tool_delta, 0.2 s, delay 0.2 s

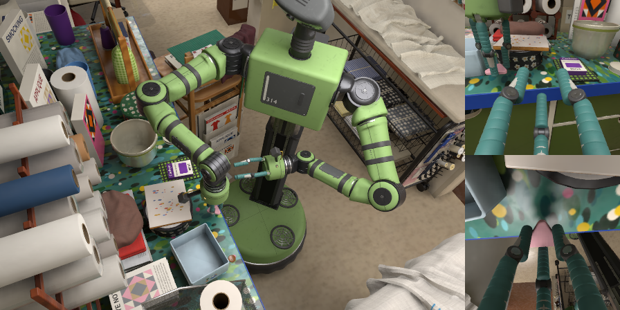R -2 1003 519, 0 100 -1, -77 0 63, 28. L 75 976 634, -98 0 -22, -19 -50 84, 40. Camera 2055, 5 81 58, 100 -6 0

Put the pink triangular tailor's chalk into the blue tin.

R557472445499500487494 L500500500500500500500
